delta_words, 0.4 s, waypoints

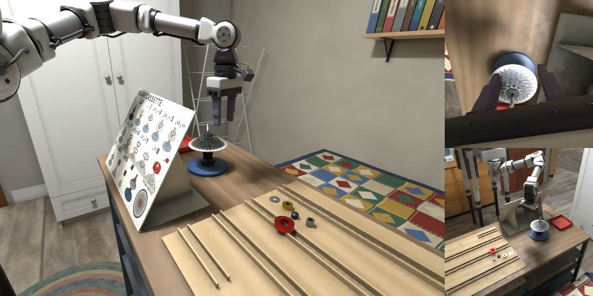R 10 170 648, 0 100 0, -58 0 -81, 56. Base. Camera 377, 1 38 93, 100 -3 0

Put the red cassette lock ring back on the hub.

R right 85 down 29 near 139 cw 10 B500500500
